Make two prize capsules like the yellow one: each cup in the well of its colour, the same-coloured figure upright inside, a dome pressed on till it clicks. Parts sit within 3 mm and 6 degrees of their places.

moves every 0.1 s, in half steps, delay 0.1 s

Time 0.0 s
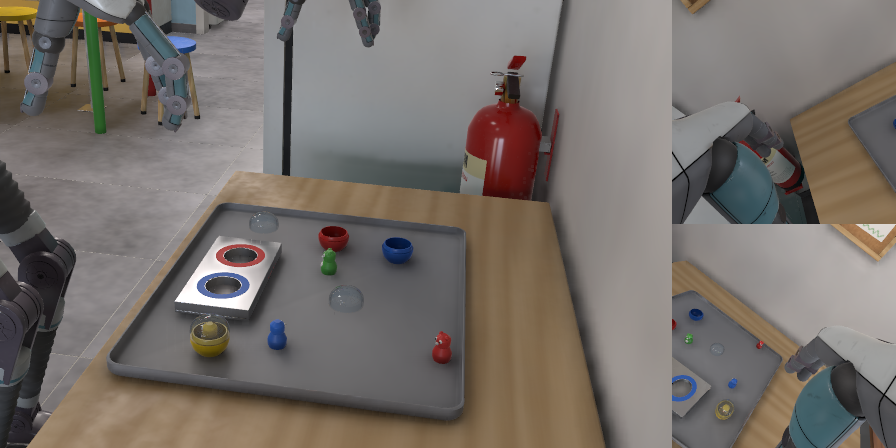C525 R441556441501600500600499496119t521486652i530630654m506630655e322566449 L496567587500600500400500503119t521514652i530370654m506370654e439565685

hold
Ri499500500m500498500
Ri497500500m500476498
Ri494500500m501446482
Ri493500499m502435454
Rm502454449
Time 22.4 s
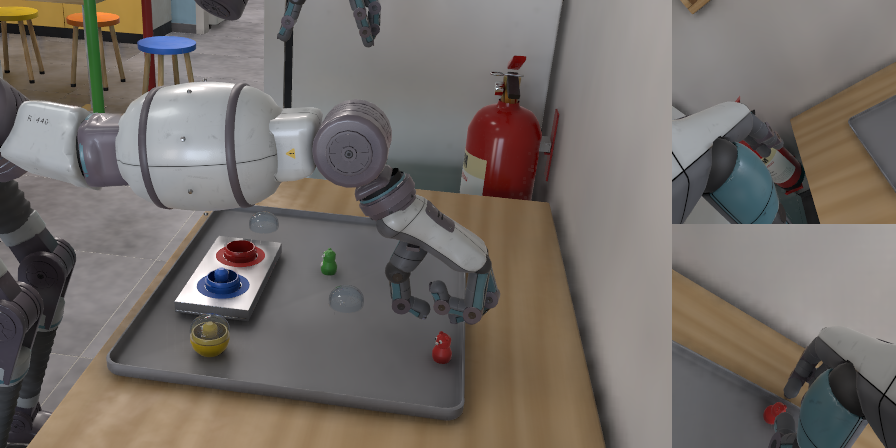C525 R533624452499600501598501479009t524537633i526580636m509554593e397575473 L496567587500600500400500503119t521514652i530370654m506370654e439565685

R504506498
hold
hold
R498508500
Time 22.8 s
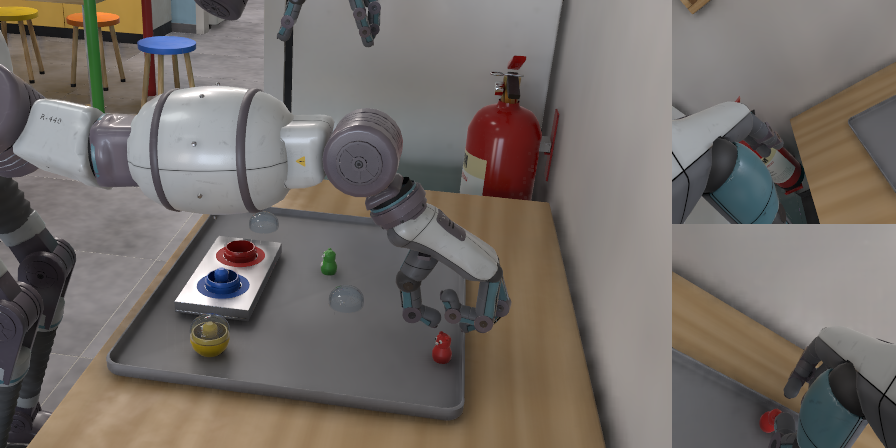C525 R537626450500600500598500478009t524537633i526580636m509554593e399574474 L496567587500600500400500503119t521514652i530370654m506370654e439565685

R496518500
R498522500
R500520500t500501500i500498500
R500514500t500504500i501495500
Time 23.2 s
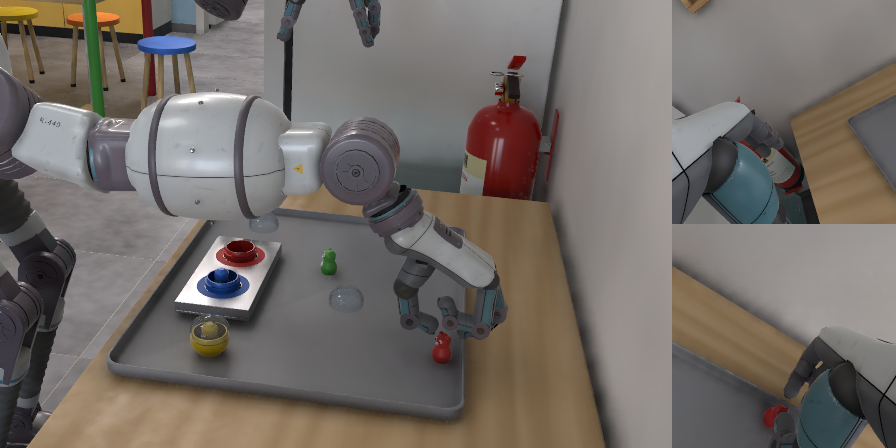C525 R536629450500600500598500478009t524537633i526580636m509554593e399575475 L496567587500600500400500503119t521514652i530370654m506370654e439565686

Rt500504500i501495500
Rt500504500i501495500
Rt500498500i500495500
Ri500495500
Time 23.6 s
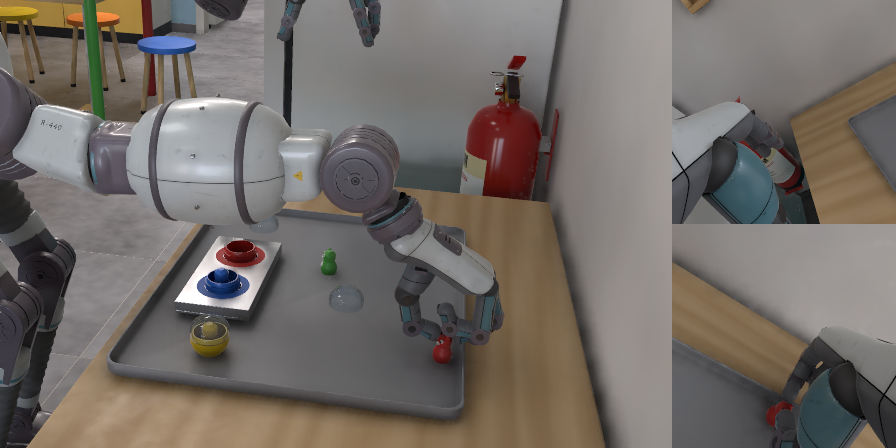C525 R536630450500600500598500478002t524541633i527574636m509554593e399576475 L496566587500600500400500503119t521514652i530370654m506370654e439565685

Rt500500499i500499499
Rt500504498i500499498m500500498
Rm500499496
Rt501505499i501496499
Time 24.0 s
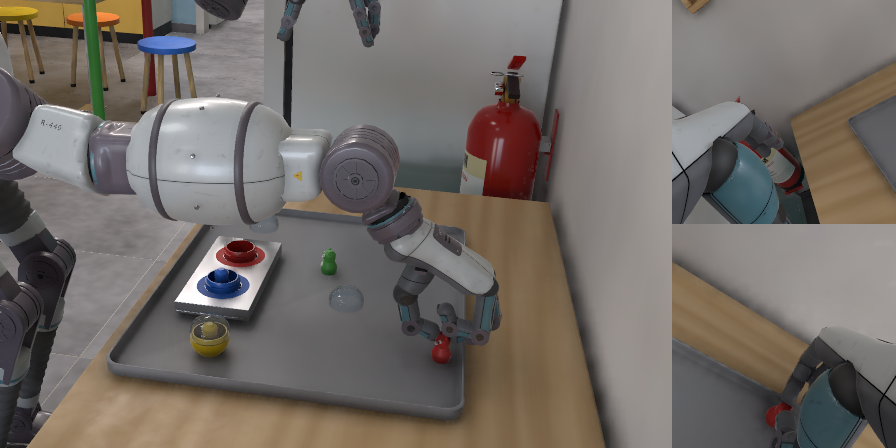C525 R536630450500600500598500478003t524539633i527571635m509554593e399576475 L496567587500600500400500503119t521514652i530370654m506370654e439565685

Rt501505499m500500496
R498498500t501506498i501494498m500500496
R494478504m500500496
R487456511m500500496
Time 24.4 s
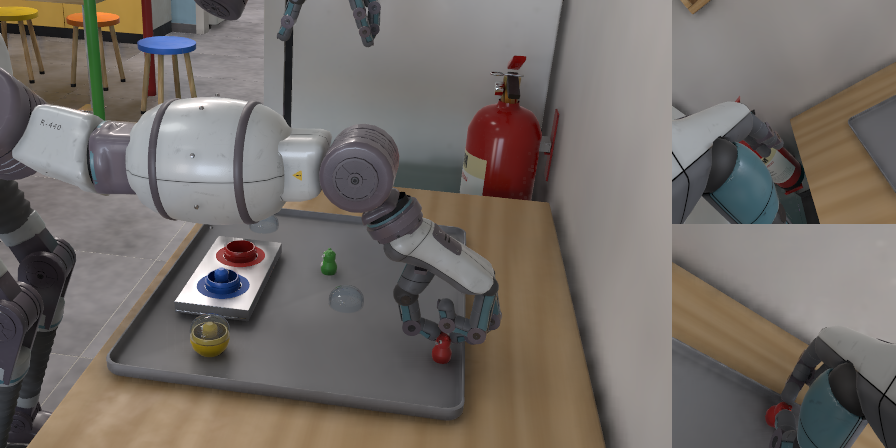C525 R536630450500600500598500478002t524541633i527572636m509554587e398576475 L496567587500600500400500503119t521514652i530370654m506370654e439565685

R464444530t500507498i501494497m500500496
R439452550i501493497m500500496
R420470563i501494497
R413484569t501507497i501493497m500501498
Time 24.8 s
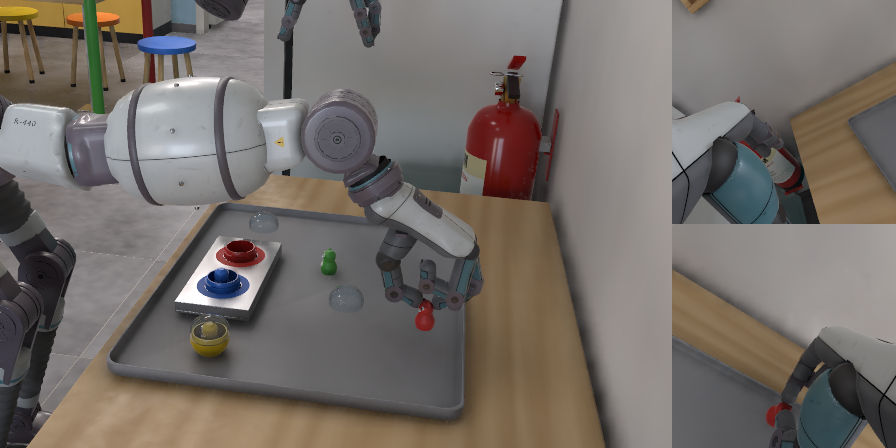C525 R528620457500600499598499478001t524541634i527571636m509554582e389578471 L496567587499600500400499503119t521514652i530370654m506370654e439565686

R411498570
R413500571m500502498
R413502573
R411502572
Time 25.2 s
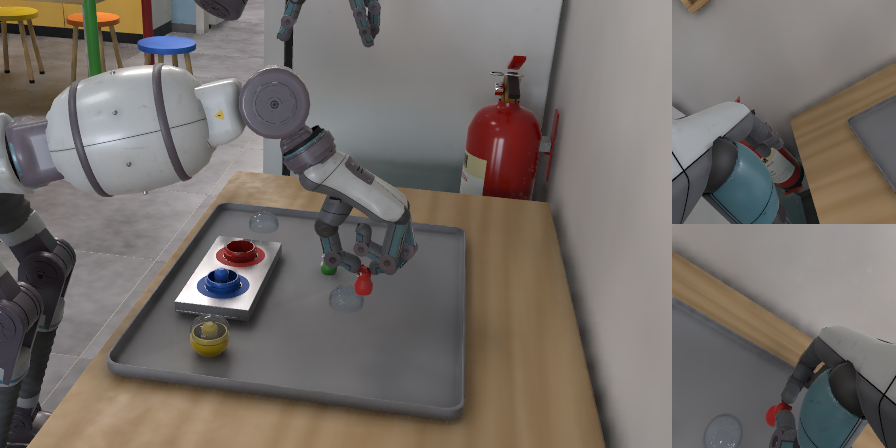C525 R512618470501600499598499478002t524541634i527571636m509555580e371583467 L496567587500600500400500503119t521514652i530370654m506370654e439565686

R411500572
R411500570
R411500570
R413502571
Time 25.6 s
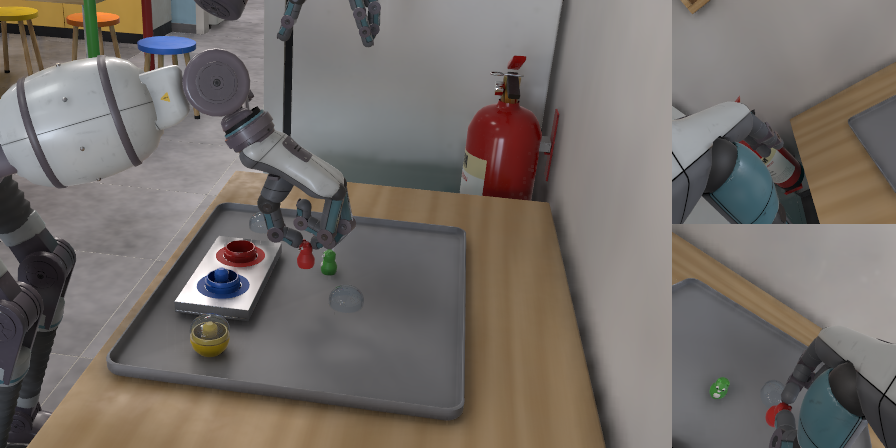C525 R493618485501600499598499479003t524541634i527571636m509556578e354587467 L496566587500600500400500503119t521514652i530370654m506370654e439565686

R417504567
R428504559
R449510543
R470512526
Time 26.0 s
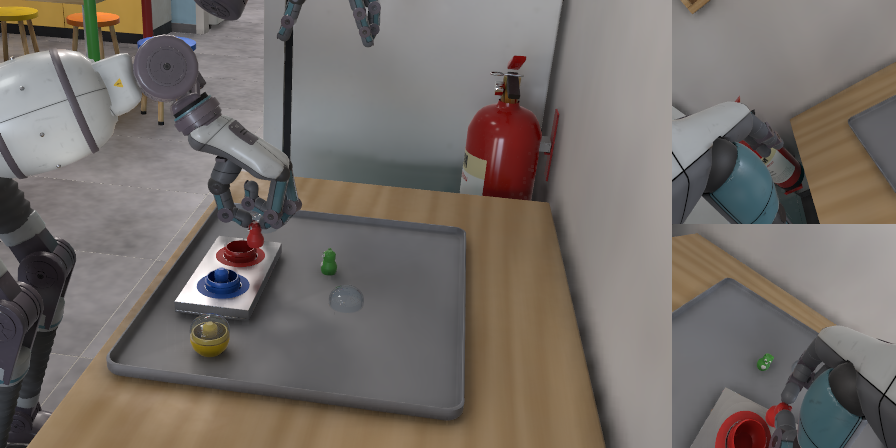C525 R474618500501600499598499479003t524541634i527571636m509556578e340590468 L496567587500600500400500503119t521514652i530370654m506370654e439565686

R487510513i501494497
R496504504t500505498i501496498
Rt500504498i501497498m500499502
Rm500499503
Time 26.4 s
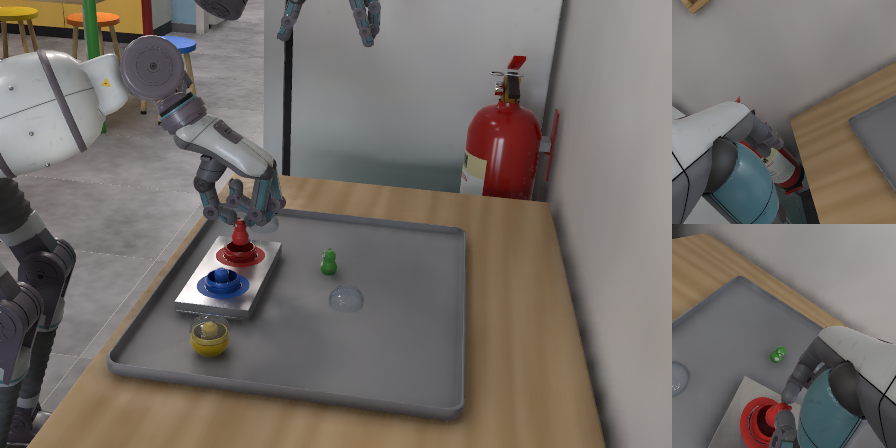C525 R468620505500600500598500479003t524541634i527571636m509556578e337591469 L496567587500600500400500503119t521514652i530370654m506370654e439565686

R500502500m500499503
R502510500
R502520500
R500528500
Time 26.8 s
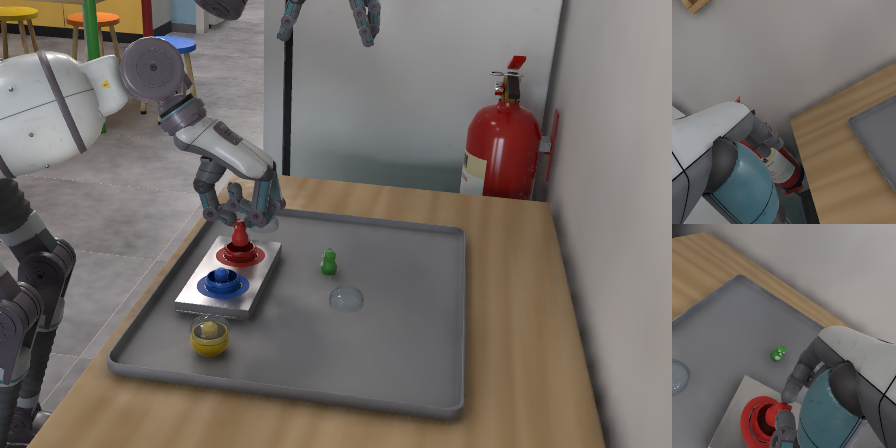C525 R468621505500600500598500479002t524541634i527571636m509555581e337591470 L496566587500600500400500503119t521514652i530370654m506370654e439565685

R500528500
R500524500
R500516500t500503499i500497499m500500501
R500510500t500501500i500499500
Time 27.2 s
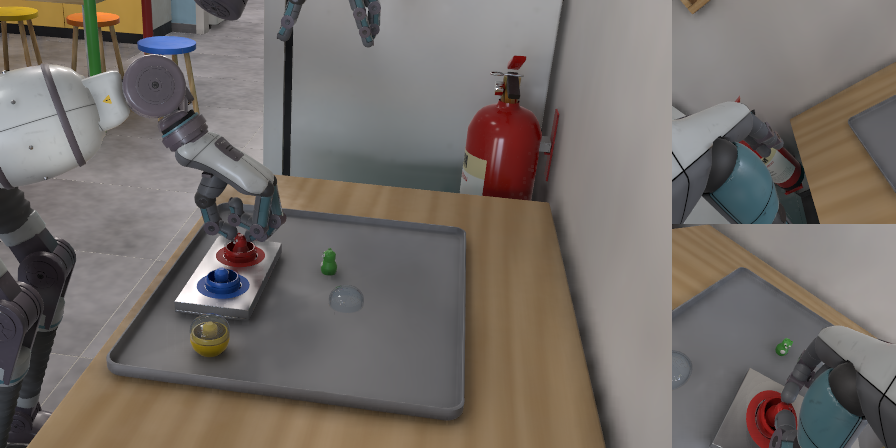C525 R469627505500600500598500479002t524541634i527571636m509555582e336592471 L496567587500600500400500503119t521514652i530370654m506370654e439565685

Rt500499500i500501500m500500499
Rm500500499
Rt500498500i500502500
Rt500497500i499505500m500499505
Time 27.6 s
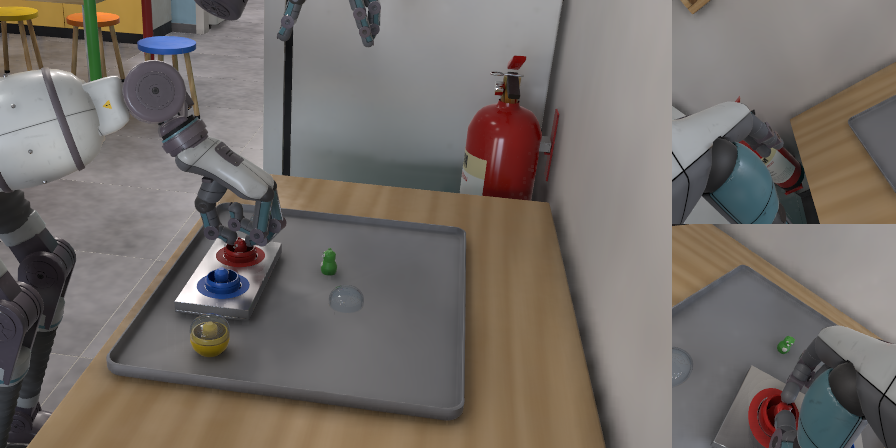C525 R469628505500600500598500479003t524540634i527572636m509555581e335592471 L496566587500600500400500503119t521514652i530370654m506370654e439565685

Rt500496499i499507499m500500507
Rt500498499m500500508
R500498500m500500506
R500484500
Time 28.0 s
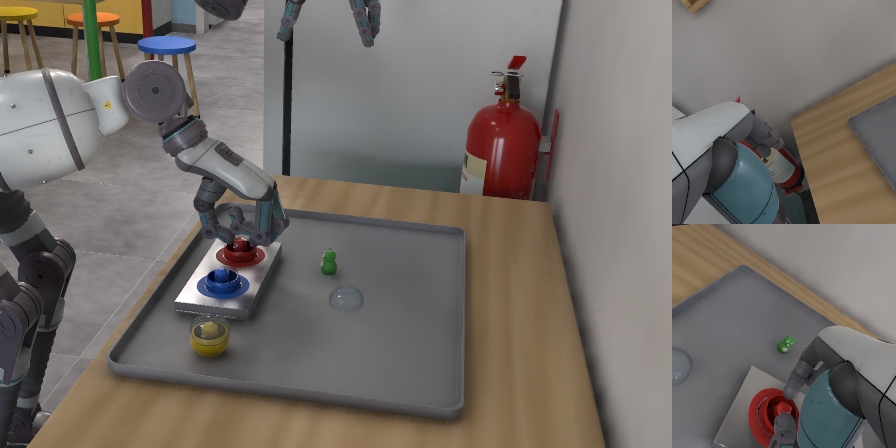C525 R469628505500600500598500479009t524537633i526579635m509554588e335592471 L496567587500600500400500503119t521514652i530370654m506370654e439565685

R500466500m500500502
R500452500
R500450500e515484481
R500466498m500500501e511488485
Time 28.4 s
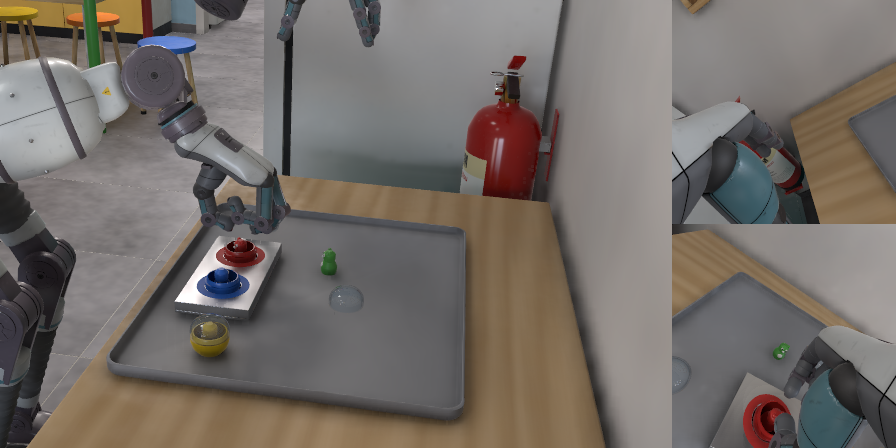C525 R468622505500600500598500479010t524537633i526580635m509554592e337591470 L496566587500600500400500503119t521514652i530370654m506370654e439565685

hold
R500500500
hold
hold
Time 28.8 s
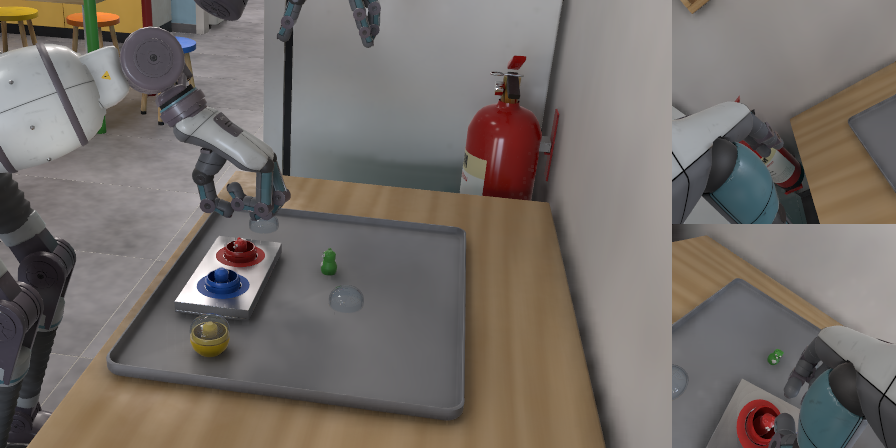C525 R468618505500600500598500479010t524537633i526580635m509554593e338590468 L496567587500600500400500503119t521514652i530370654m506370654e439565685

hold
Rt500500502i500501503m500500501
Rt501492511i499512513m499502514
Rt500474519i501530519m498518541
Rt499461517i506541514m499545555
Rt500462507i506534504m501570542
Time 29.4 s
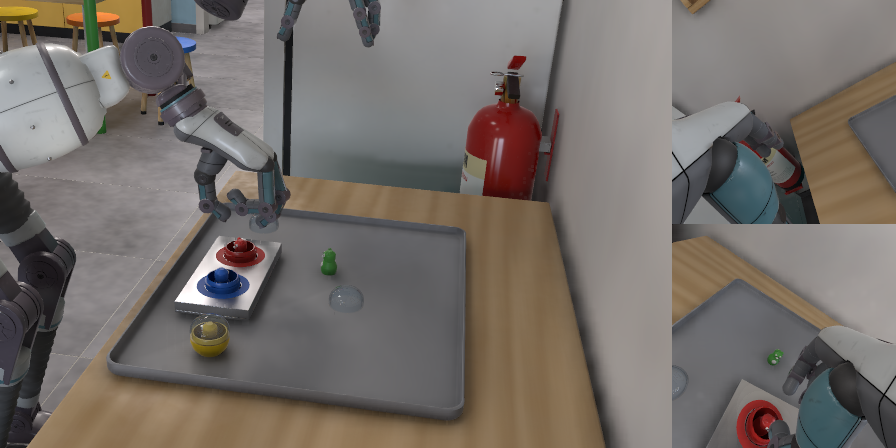C525 R468617505500600500598500479020t524531641i525588645m508555603e338590468 L496567587500600500400500503119t521514652i530370654m506370654e439565685

Rt498476499i506517499m502549519
Ri503506499m502531502
Rt498496499
hold
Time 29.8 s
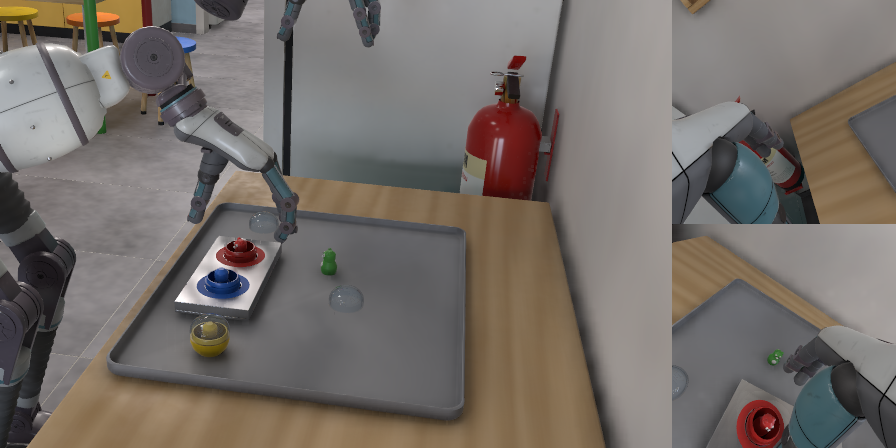C525 R468617505500600500598500479115t523489653i532629654m508621656e338590468 L496567587500600500400500503119t521514652i530370654m506370654e439565685

R501500510t499503501i501497501m500495500
R504502528t500508502i501494501m500491500
R509506553t500510501i500492500m500489500
R511510575t500510500i500492499m500490499
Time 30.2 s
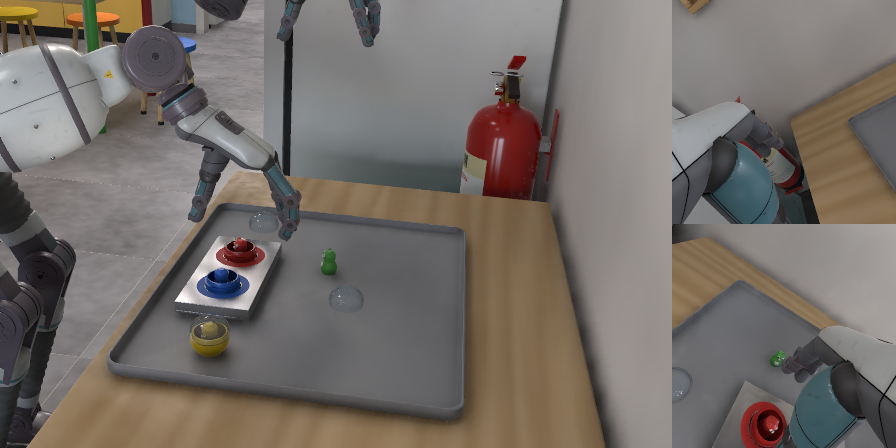C525 R469618507500600500598500479113t521490653i534624656m509624655e340591469 L496566587500600500400500503119t521514652i530370654m506370654e439565685

R514512589t500510499m500490499
R514512595t500510500i500495499m500489500
R514512591t500510500i500493500m500489501
R511512581t500510500i500490500m500489500
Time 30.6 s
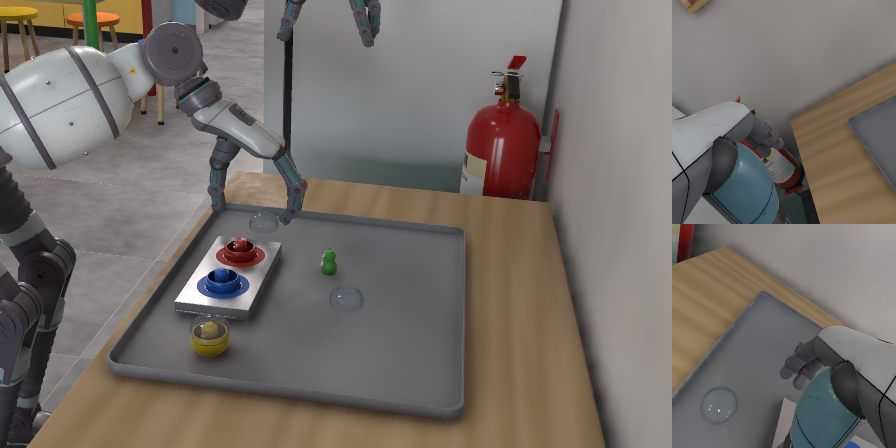C525 R471620523500600500598500479091t522503653i534616655m509612654e347599480 L496567587500600500400500503119t521514652i530370654m506370654e439565685

R508514561t500511500i500489500m500495500
R506514536t500509500i500489500m500495500
R503514516t500503500i500495500m500496500
Rt500502500i500495500
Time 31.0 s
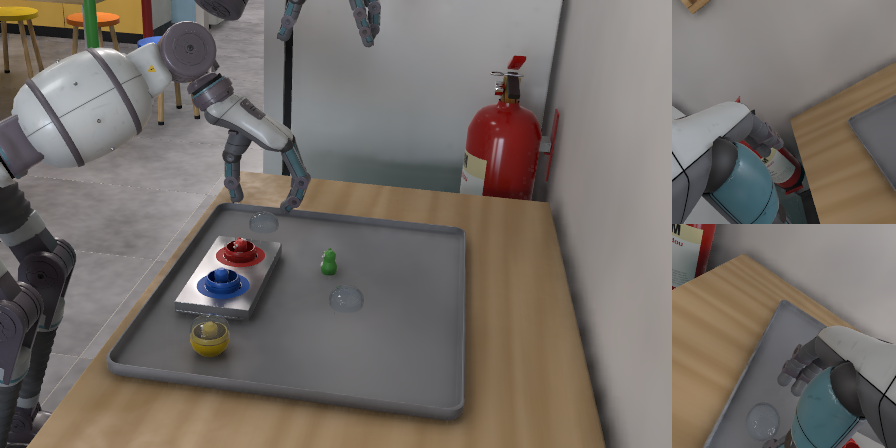C525 R473623539500600500598500479063t522517653i533601655m509600655e352604490 L496567587500600500400500503119t521514652i530370654m506370654e439565685

R500502500i500499500
Rt500505500i500497500m500497500
Rt500501500i500499500m500499500
R500508500
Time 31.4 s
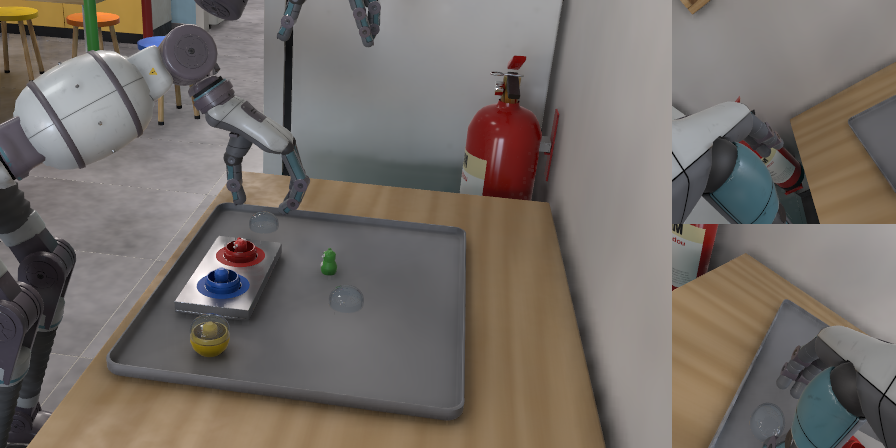C525 R473624540500600500598500479057t522519653i533598655m509597654e352604490 L496566587500600500400500503119t521514652i530370654m506370654e439565685

R500522500m500501500
R500532500
R500532500e490500497
R502524500t500503500i500496500m500496500
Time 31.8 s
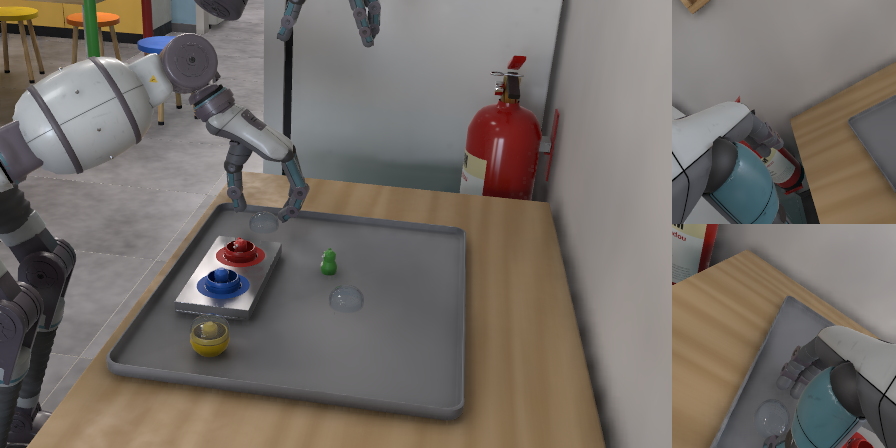C525 R473627540500600500598500479057t522519653i533597655m509596654e351605491 L496567587500600500400500503119t521514652i530370654m506370654e439565685

R500514500t500507500i500493500m500493500
Rt500510500i500490500m500490500
R500500500t500511500i500490500m500490500
Rt500510500i500495500m500495500
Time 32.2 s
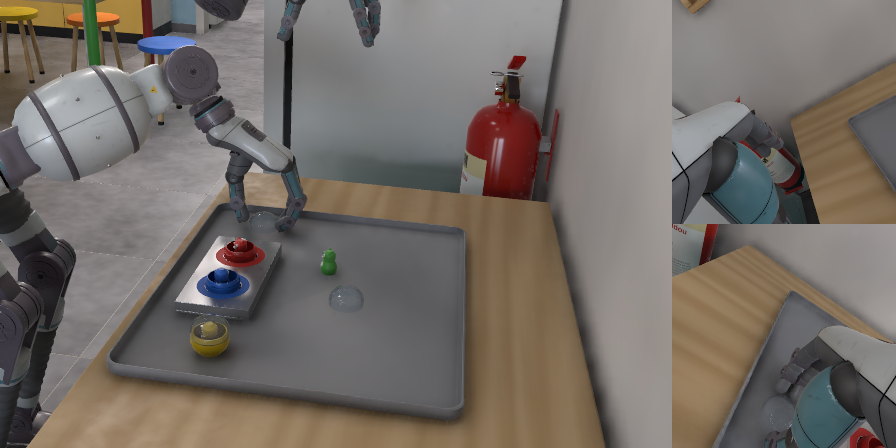C525 R473632540500600500598500479043t522526653i533590655m509589655e350605490 L496567587500600500400500503119t521514652i530370654m506370654e440565685

Rt500500499i500499500m500500499
Rt500504498i500497499m500498499
Rt501509497i499495498m500495498
Rt501511498i499495499
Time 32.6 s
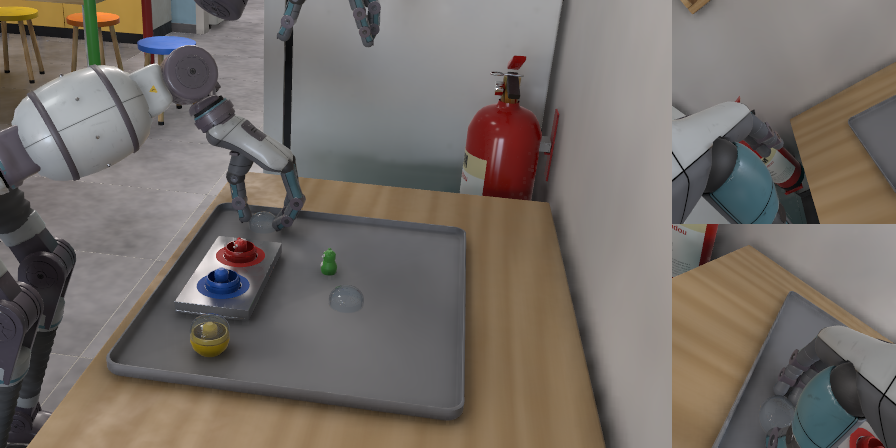C525 R474632540500600500598500479038t522528653i534587655m509587654e350605490 L496567587500600500400500503119t521514652i530370654m506370654e439565685

Rt501511498i499494499m500495499
hold
R500490500m500494499
R500472498t500511498
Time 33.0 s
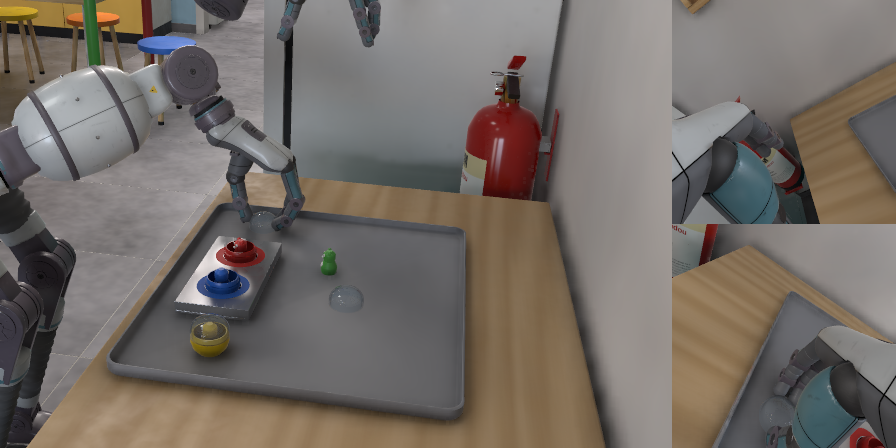C525 R474632540500600500598500479035t522530653i533586655m509585654e350605490 L496567587500600500400500503119t521514652i530370654m506370654e439565685

R497454484
R494442466
R490444443
R487462423
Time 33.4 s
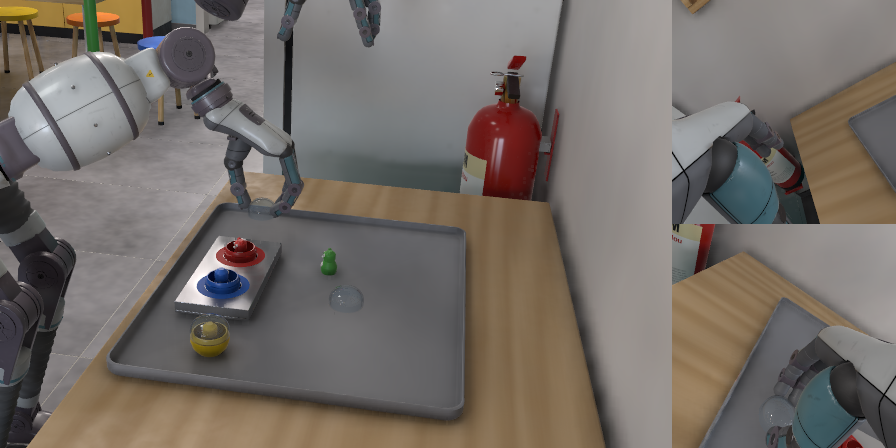C525 R473623536500600500598500479035t522530653i533585655m509585655e351603487 L496567587500600500400500503119t521514652i530370654m506370654e440565685

R484482411
R484494405
R484502411e455460445
R487508423
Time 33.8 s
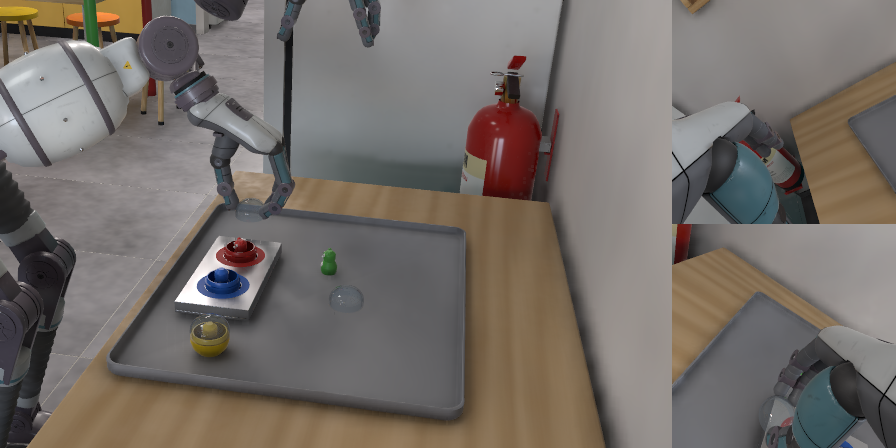C525 R470617518500600500598500479035t522530653i533585655m509585655e344596475 L496567587500600500400500503119t521514652i530370654m506370654e439565685

R490516445
R496522474
R498520494
R500512500
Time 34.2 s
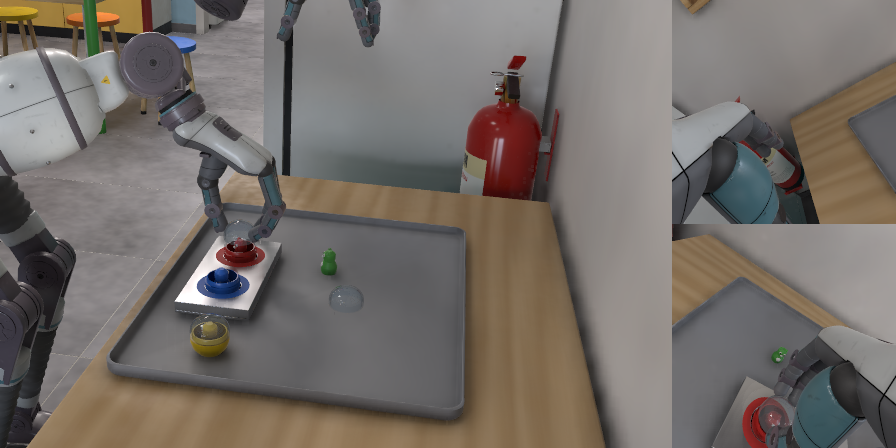C525 R468620506500600500598500479035t522530653i533586655m509585655e337591469 L496567587500600500400500503119t521514652i530370654m506370654e439565686

R500504500
hold
hold
R500502498
R500506498
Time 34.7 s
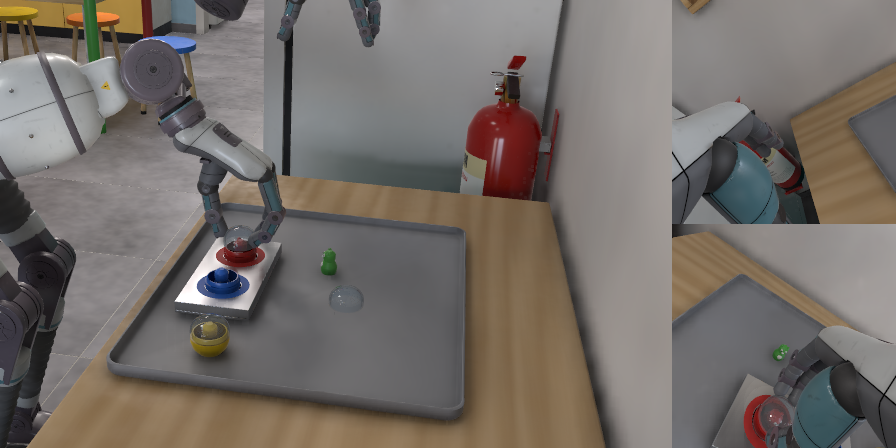C525 R468622505500600500598500479035t521529653i533586655m509585655e337591469 L496566587500600500400500503119t521514652i530370654m506370654e439565685

R500514498
R500516500
R500512500
R500504500
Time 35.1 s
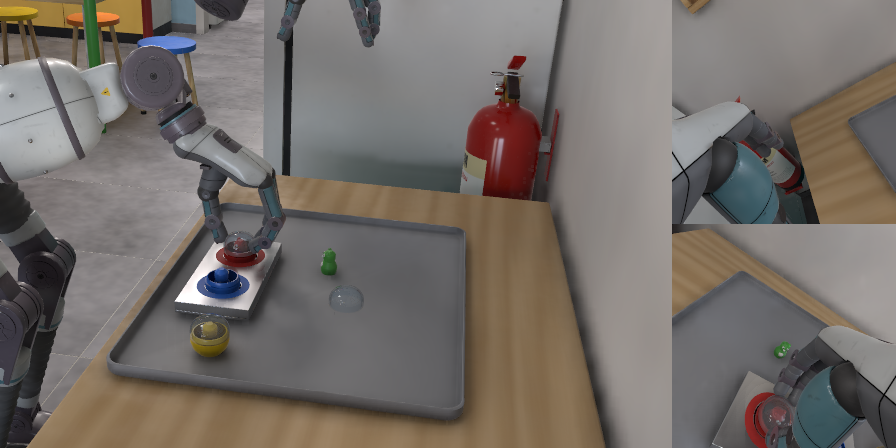C525 R468624505500600500598500479036t521529653i533586655m509585655e336591470 L496567587500600500400500503119t521514652i530370654m506370654e439565685

hold
hold
R500512500t502516497i499491498m499492497
R500518500t502517497m499491497
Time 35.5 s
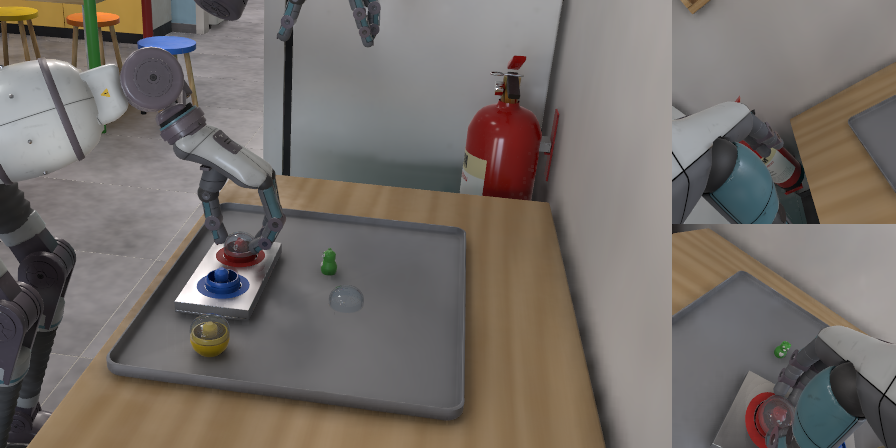C525 R468624505500600500598500479036t521529653i533586655m509585655e336591470 L496567587500600500400500503119t521514652i530370654m506370654e439565685

R498524500
R498530500t502518496
R500532500
R500534500
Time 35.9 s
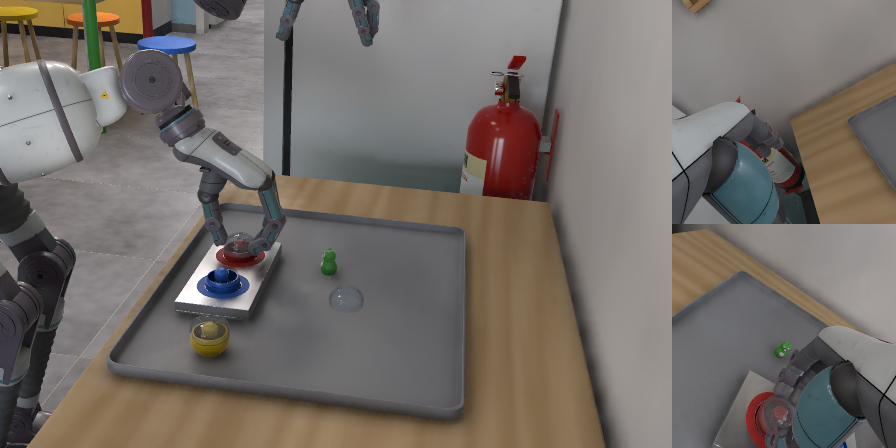C525 R468625505501600500598499479036t521528653i533585654m508584654e336591471 L495566587500600500400500503119t521514652i530370654m506370654e439565686

hold
R498532500
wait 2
R498516498
R498500498
R500500500
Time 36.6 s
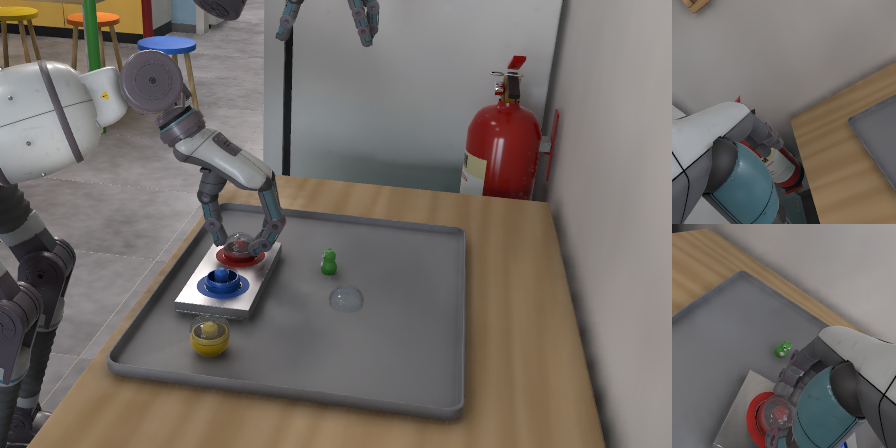C525 R468625505501600500598499479036t521528653i533585654m508584654e336592470 L495567587500600500400500503119t521514652i530370654m506370654e439565686

R500500500t501513498i499493499m500494498
Rt500505499i500498499m500498499
Rt500499500i500501500m500501500
R500500500
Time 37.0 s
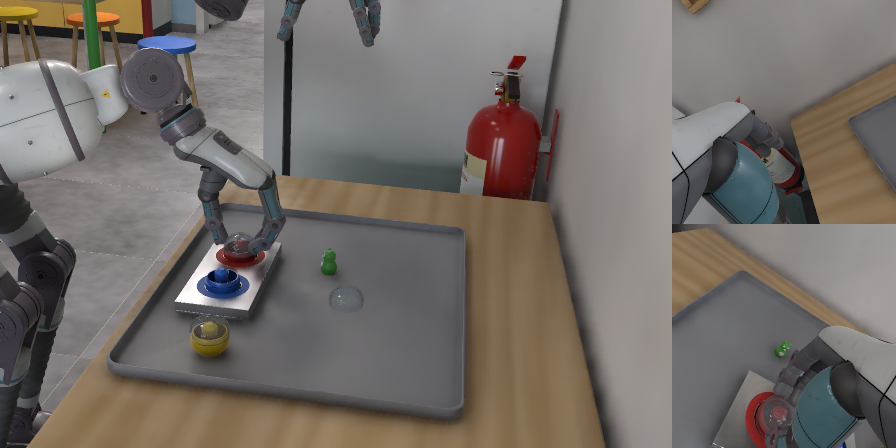C525 R468624505500600500598500479036t522529653i534585655m508585654e336591470 L496566587500600500400500503119t521514652i530370654m506370654e440565685

R500496500t500501500i500499500m500499500
R500480500t500501500i500499500m500499500
R502464498t500499500i500502500m500502500
R515464491t500495500i500507500m500507500
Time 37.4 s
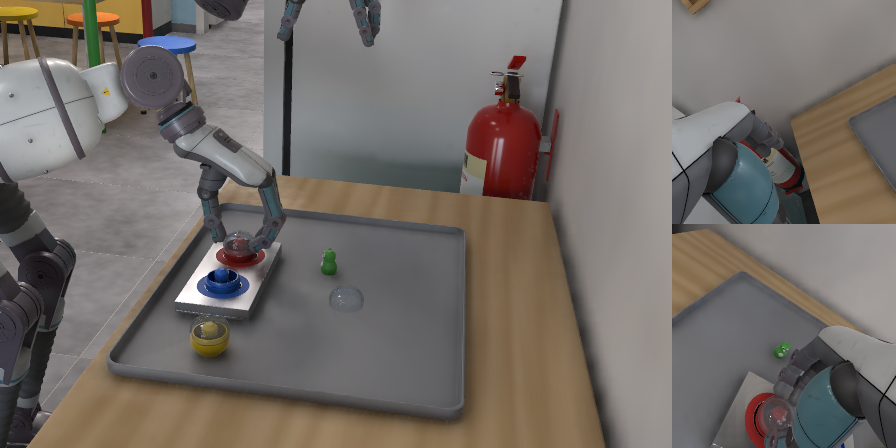C525 R468622505500600500598500479038t522527653i534586655m508585654e337591470 L496566587500600500400500503119t521514652i530370654m506370654e440565685

R529476482t500490500i500511500m500512500
R554490467t500493500i500508500m500509500
R575498455t500497500m501504500
R585502449
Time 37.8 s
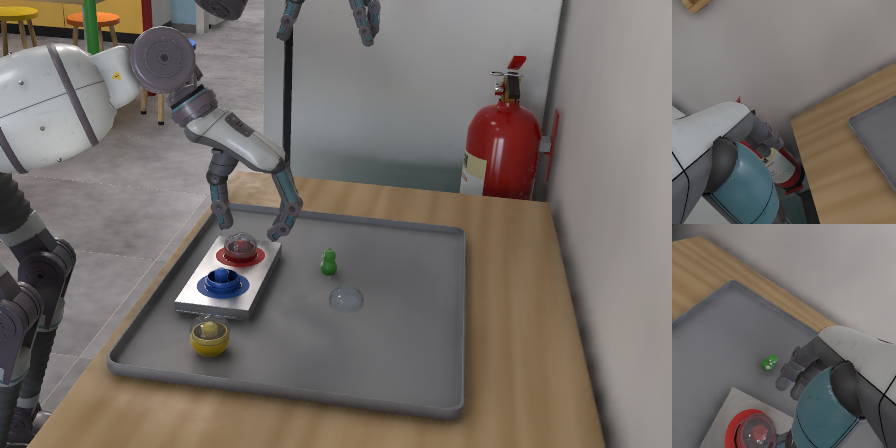C525 R472617502500600500598500479054t522520653i534595655m508595655e344590468 L496566587500600500400500503119t521514652i530370654m506370654e440565685

R586502447
R586504447
R583508449
R573518457
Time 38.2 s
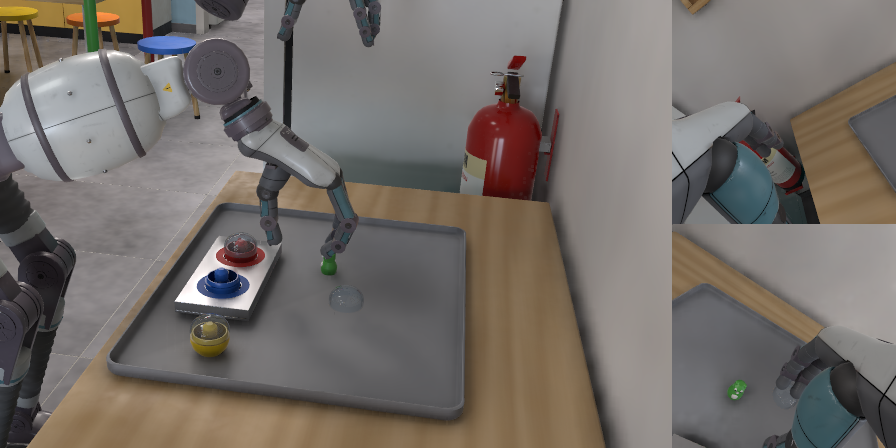C525 R493617490499600500598501479057t521519653i534597655m509597655e359588468 L496566587500600500400500503119t521514652i530370654m506370654e440565685

R560526464
R537530478
R515528491
R502520498
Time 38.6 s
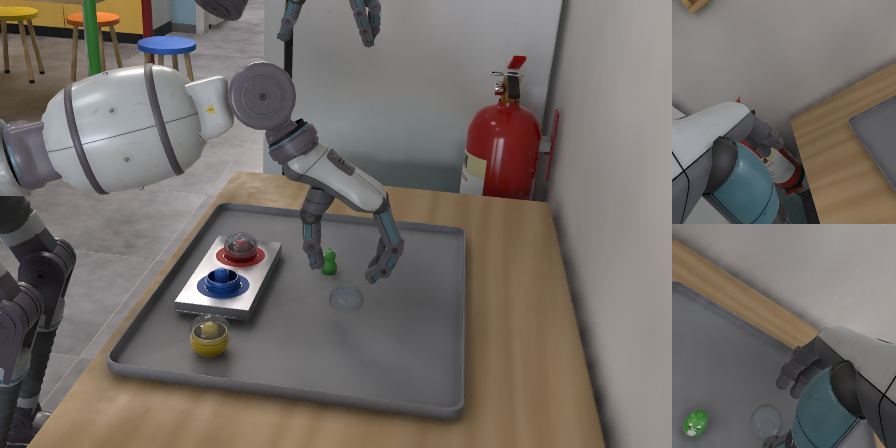C525 R506621482499600500598501479057t522519653i534597655m509597655e369587470 L496567587500600500400500503119t521514652i530370654m506370654e440565685

hold
hold
hold
hold
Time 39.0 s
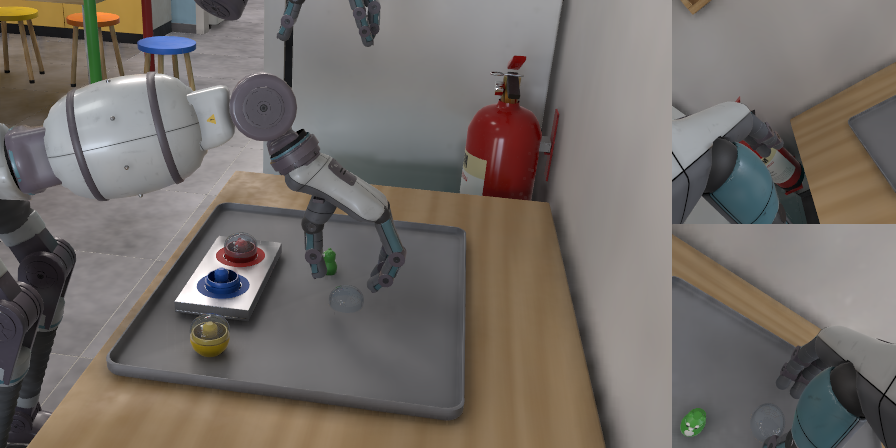C525 R507624482500600500598500479057t522519653i534597655m509597655e369588471 L496566587500600500400500503119t521514652i530370654m506370654e440565685

hold
R500516500
R500530500
R500536502
R500530500t500503500i500498500m500498500
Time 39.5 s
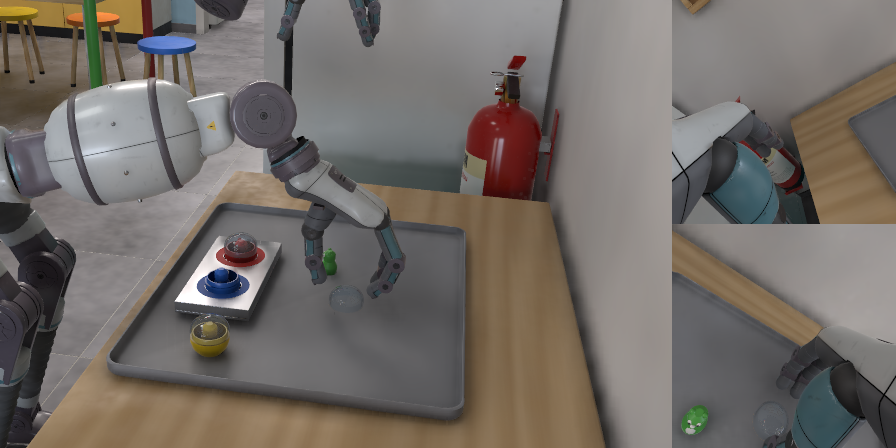C525 R507627482500600500598500479057t522519653i534597655m509597655e368588472 L496566587500600500400500503119t521514652i530370654m506370654e439565685

R500520500t500507500i500495500m500495500
R500510500t500509500i500491500m500492500
Rt500510500i500490500m500490500
Rt500510500i500489500m500489500
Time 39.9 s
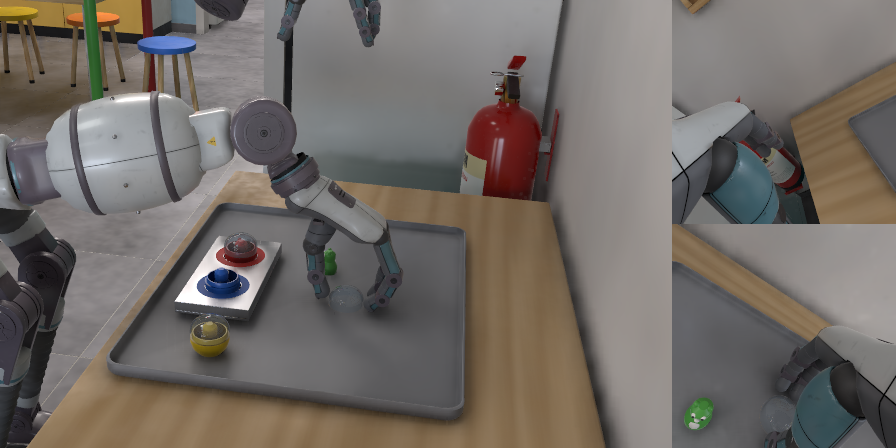C525 R507632482500600500598500479046t522525653i534592655m509592655e368590473 L496566587500600500400500503119t521514652i530370654m506370654e440565685

Rt500501499i500500499m500500499
Rt500505498i499500499m500500498
Rt501511498i499498499m499498498
Rt501510498i499496499
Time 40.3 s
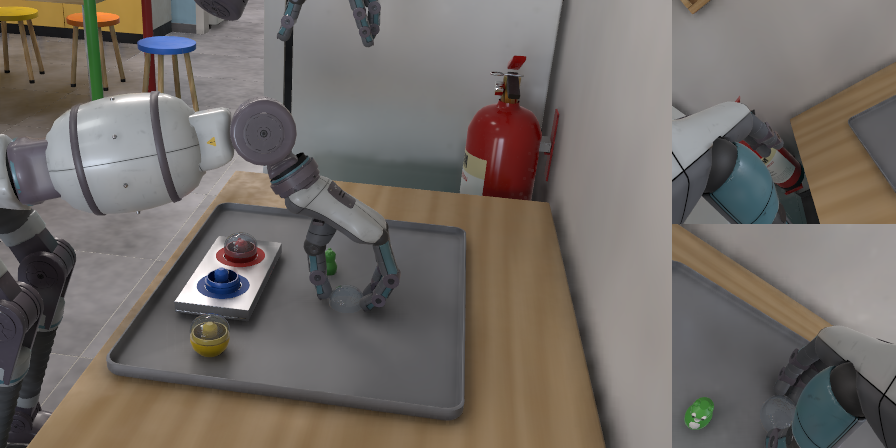C525 R507632482500600500598500479040t521528653i534588654m509588654e368590473 L496567587500600500400500503119t521514652i530370654m506370654e439565685

Rt501510498i499494499m500494499
Ri499493499m500493499
R498496500
R496478500t501510498
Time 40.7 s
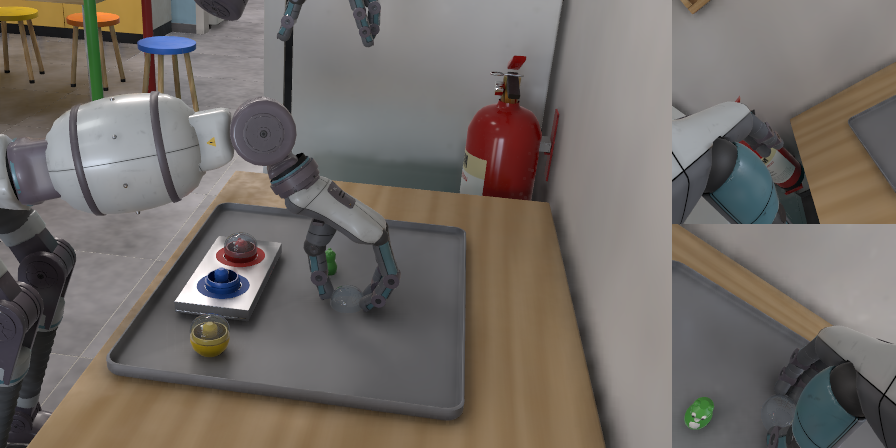C525 R507632482500600500598500479037t522530653i533588654m509587654e368590473 L496566587500600500400500503119t521514652i530370654m506370654e439565685

R488458499
R464442500
R438440502
R414456502
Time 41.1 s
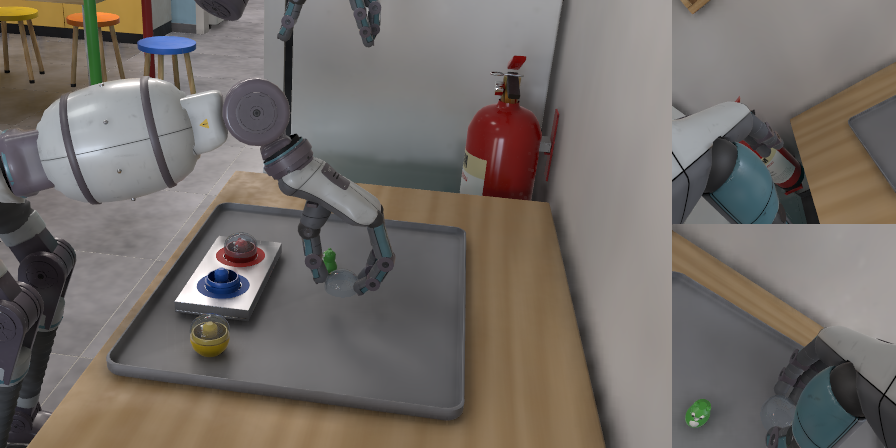C525 R505625482500600500598500479037t522529653i533587654m509587654e365588470 L496567587500600500400500503119t521514652i530370654m506370654e440565685

R399476505
R391492505
R393500505e398478473
R402506504
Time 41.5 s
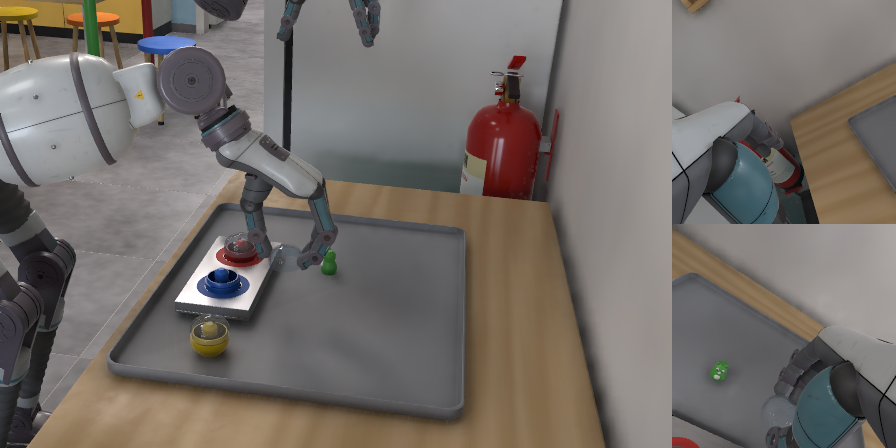C525 R483617483501600500598499479037t522529653i533587654m509587654e346585463 L496567587500600500400500503119t521514652i530370654m506370654e439565685

R416512503
R446522502
R476526502
R494518500
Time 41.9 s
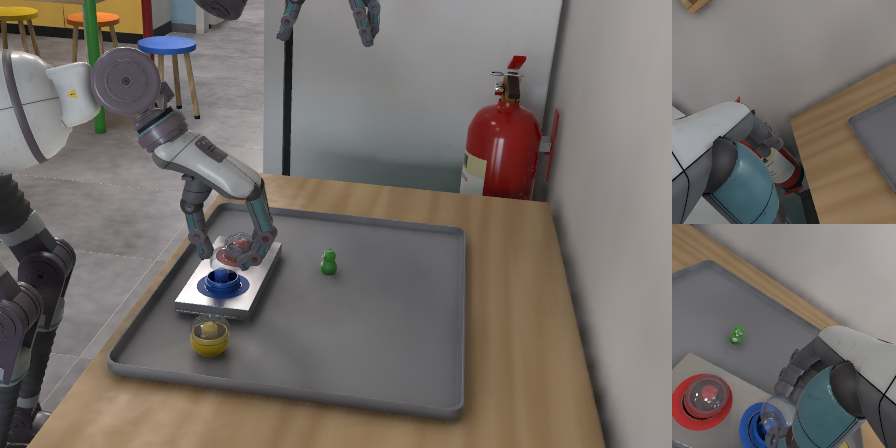C525 R465619483501600500598499479037t521529653i533587654m509587654e329581461 L496566587500600500400500503119t521514652i530370654m506370654e439565686

hold
hold
R500500500
R500502500
